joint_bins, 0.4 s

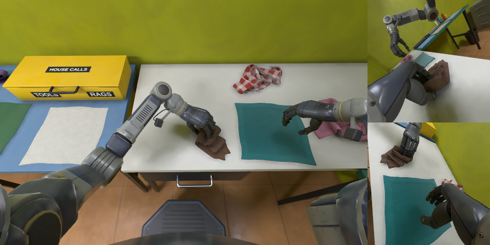R joints 89 48 -63 93 77 -92 -54, 403 -396 889, 0 0 -100, 70 71 0, 40, tips 15 19 125, 21 75 125, 4 74 125, -13 75 122, -28 77 109. L joints 4 37 -39 61 81 -85 -86, 421 -81 804, -15 -35 -93, 36 86 -37, 28, tips 15 -24 124, 21 -67 126, 4 -67 125, -13 -67 122, -28 -67 109. Torso joints 558. Base. Head 0 58. Camera 102 -2 1405, 53 0 -85, 0 -100 0

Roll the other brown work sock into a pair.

128 128 128 128 128 128 128 107 128 128 128 128 128 128 128 128 128 128 128 128 128 128 128 128 128 128 127 128 129 127 18 128 124 128 128 133 128 128 131 128 128 133 128 128 133 128 128 128 128 128 128 128
